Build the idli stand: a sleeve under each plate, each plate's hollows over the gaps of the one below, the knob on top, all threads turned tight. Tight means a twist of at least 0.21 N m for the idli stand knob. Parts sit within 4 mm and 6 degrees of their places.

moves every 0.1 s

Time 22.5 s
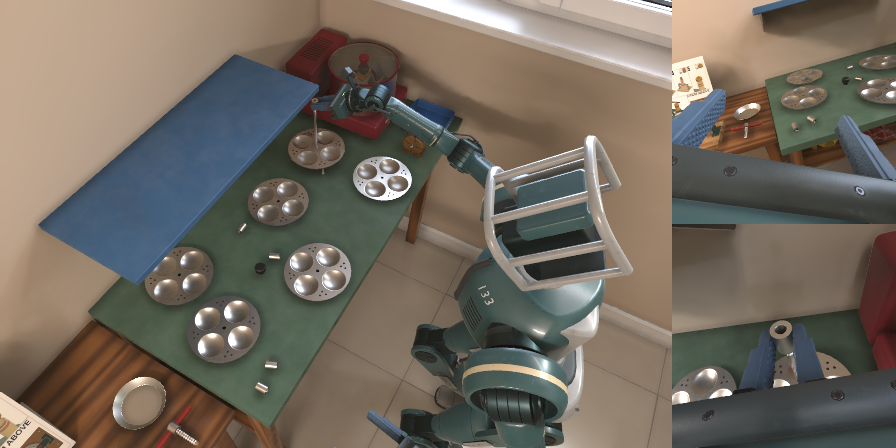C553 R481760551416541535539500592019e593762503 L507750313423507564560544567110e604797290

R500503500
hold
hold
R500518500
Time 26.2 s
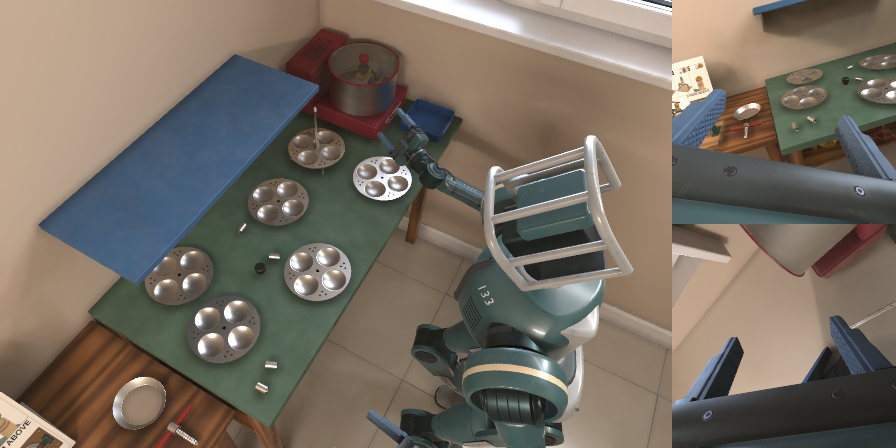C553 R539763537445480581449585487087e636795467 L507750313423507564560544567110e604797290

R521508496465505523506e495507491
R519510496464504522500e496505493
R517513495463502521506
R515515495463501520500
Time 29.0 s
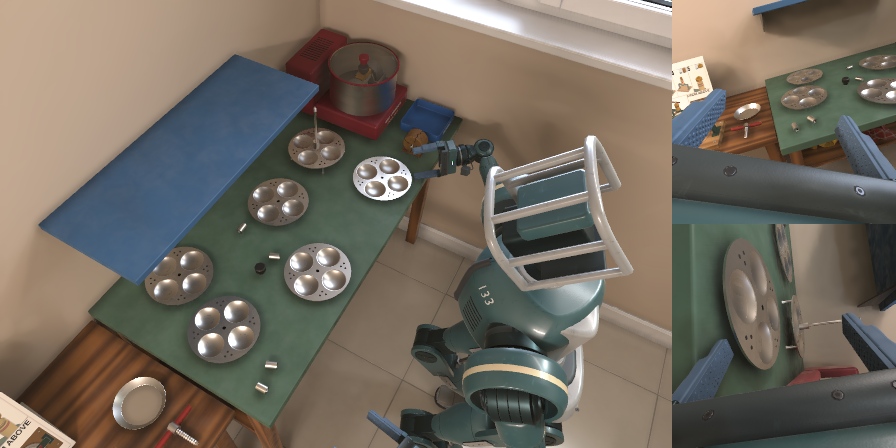C553 R561797525402516490484401499109e628801459 L507750313423507564560544567110e604797290

R480501498
R468501497e481505499
R472501497e483505499
R484501498
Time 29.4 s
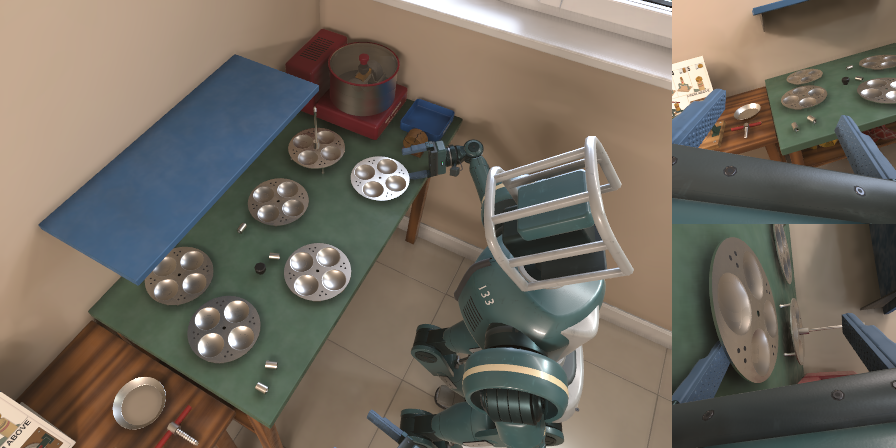C553 R551797524402517490484401498109e623803460 L507750313423507564560544567110e604797290

hold
hold
R498501500499501501460
R498501500499501501460
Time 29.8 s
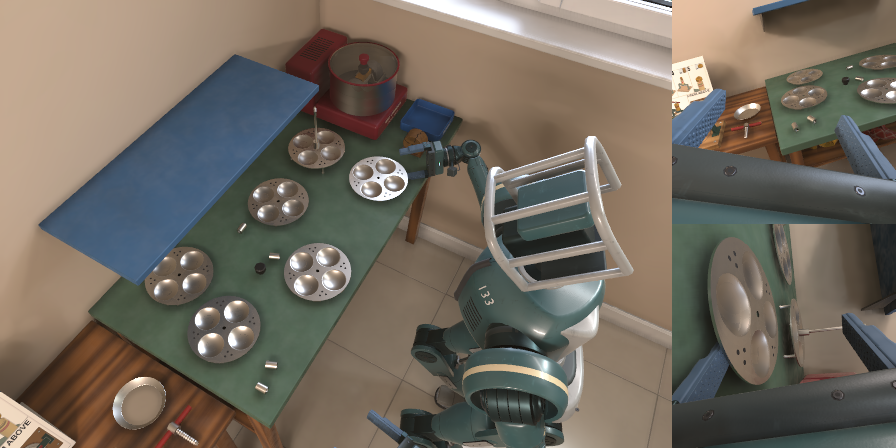C553 R550797524402517490483401499108e623803460 L508750313423507564560544567110e604797290

R499501500500500501460
R500500500500500500460
R501499500500500500460
R500499500500500500460
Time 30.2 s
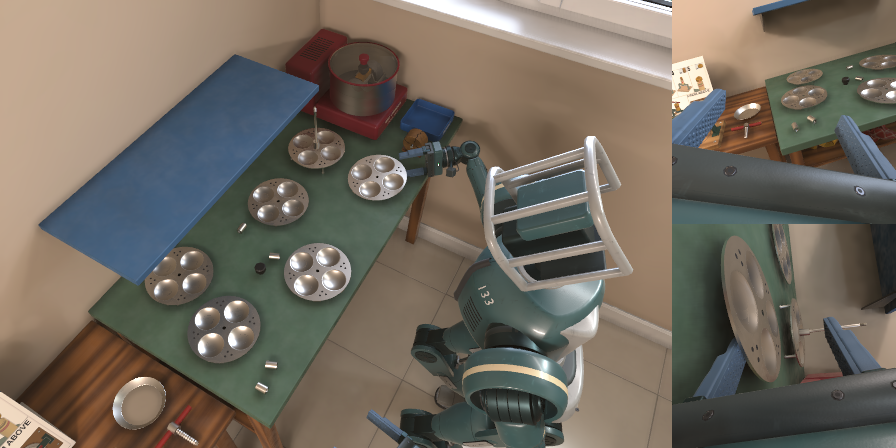C553 R550798524402516490484401499072e622803459 L507750313423507564560544567110e604797290

R500500500500500500460
R500500500500500500460
R501500500500500500460
R501500500500500500460
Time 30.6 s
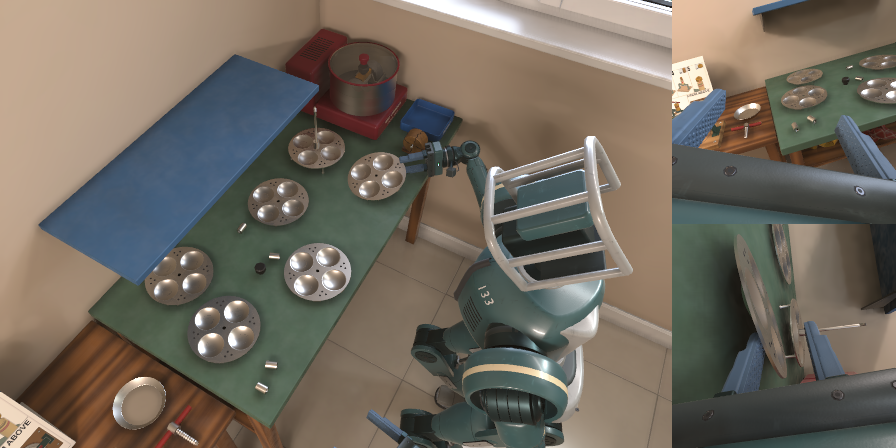C553 R550798524402516490484401499040e622803459 L507750313423507564560544567110e604797290

R500500500500500500464
hold
hold
hold
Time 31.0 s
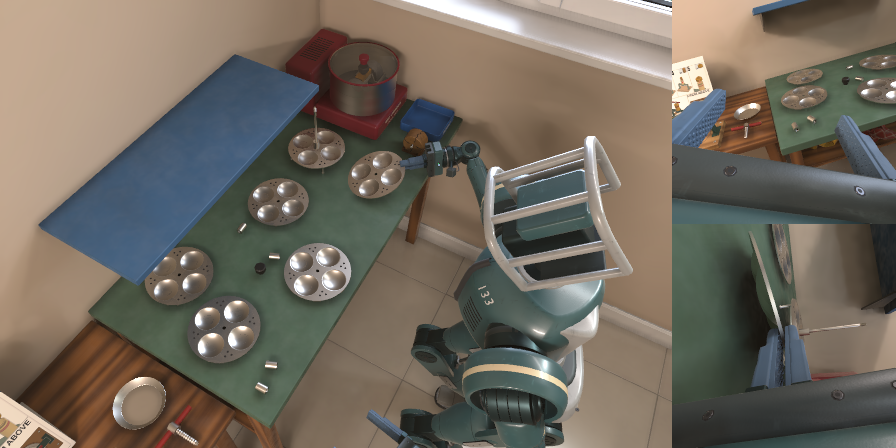C553 R550798524402516490484401499004e622803459 L507750313423507564560544567110e604797290

hold
hold
R500485500
R500468500
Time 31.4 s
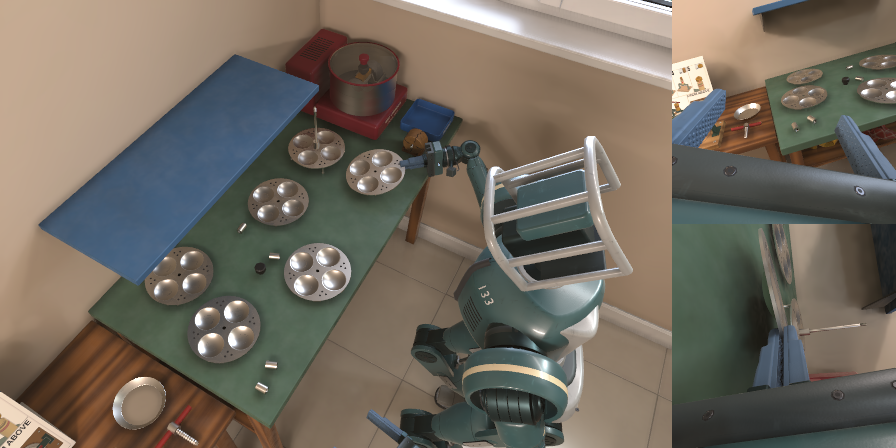C553 R550796524402517490483401499002e623803460 L507750313423507564560544567110e604797290

R497452500500503501500
R493445501500506501500
R486441503501509502500
R480442505501511502500
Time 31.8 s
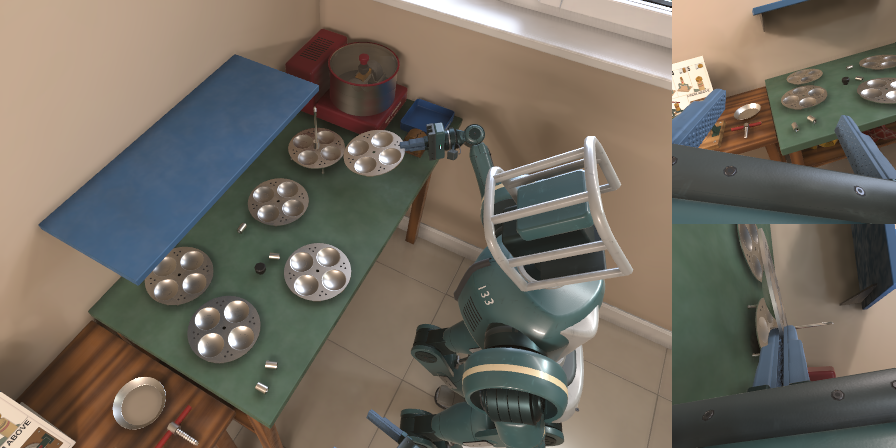C553 R547774525401516498484401500002e623801465 L507750313423507564560544567110e604797290

R472447508500513502500e482494518
R465452510500515502500e476493520
R457459512501517503500e471493518
R452468514501519503500e466494514
